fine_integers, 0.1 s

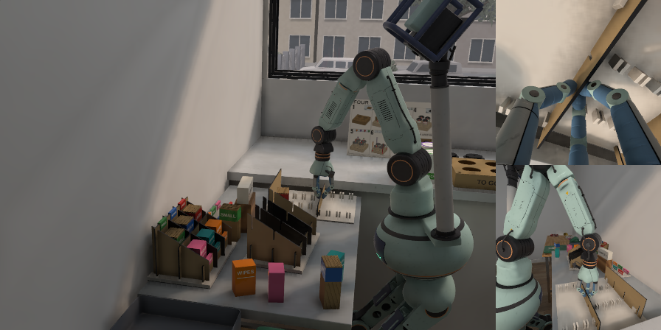R 248 -216 49, 0 1 -100, 98 -18 0, 0, tips 0 -10 146, 5 4 146, -6 4 145. Base. Camera 451 1712 750, 4 -96 -29, -100 -5 1
24797,-21616,4935,-24136,-20022,-27,1,0,-1044,14645,502,401,14614,-585,413,14547,0,0,0

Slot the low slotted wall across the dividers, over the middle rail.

24796,-21617,5235,-24137,-20024,-28,2290,0,1356,13145,-2098,-1199,12314,1863,-1081,12391,-1,3,0
